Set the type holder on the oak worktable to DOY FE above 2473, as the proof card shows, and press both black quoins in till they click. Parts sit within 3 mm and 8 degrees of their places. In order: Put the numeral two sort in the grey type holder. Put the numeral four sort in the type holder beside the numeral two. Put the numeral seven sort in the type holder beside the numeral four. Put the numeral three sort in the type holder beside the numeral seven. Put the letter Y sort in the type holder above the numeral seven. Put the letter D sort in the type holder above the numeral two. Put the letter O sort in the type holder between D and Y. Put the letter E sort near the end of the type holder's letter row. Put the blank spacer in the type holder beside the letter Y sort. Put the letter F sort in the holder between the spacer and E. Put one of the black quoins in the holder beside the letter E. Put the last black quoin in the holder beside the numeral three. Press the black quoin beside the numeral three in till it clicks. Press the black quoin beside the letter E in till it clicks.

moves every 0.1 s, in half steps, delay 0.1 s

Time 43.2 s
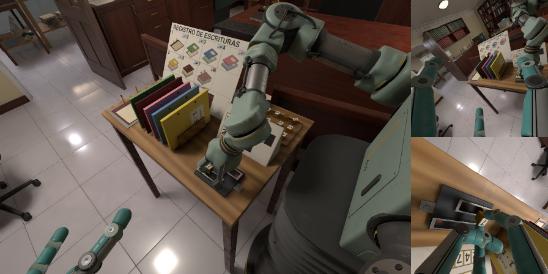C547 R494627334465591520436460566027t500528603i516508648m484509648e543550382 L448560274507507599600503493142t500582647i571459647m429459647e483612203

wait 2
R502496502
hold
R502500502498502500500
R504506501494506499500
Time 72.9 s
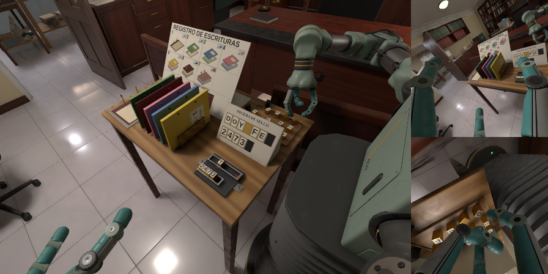C547 R574628390496590458490457410036t500529602i521512647m479512647e645588422 L448560274507507599600503493142t500582647i571459647m429459647e483612203

R500532500
R500522500
R502514500
hold
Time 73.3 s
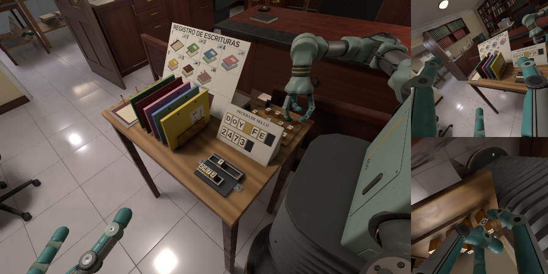C547 R574633391496590458492457410036t500529602i521512647m479512647e645590422 L448560274507507599600503493142t500582647i571459647m429459647e483612203

hold
hold
Ri497498501m503498501
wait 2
Ri496498499m505498499
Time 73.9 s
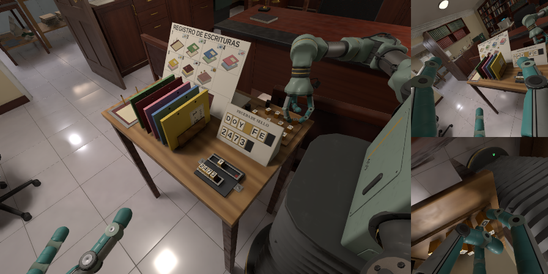C547 R574634391496591458492458410033t500529602i519511648m481511648e645590422 L448560274507507599600503493142t500582647i571459647m429459647e483612203

Ri495497499m505497499
Rm505497499
Ri495498499m505497498
Ri495498499m506497498
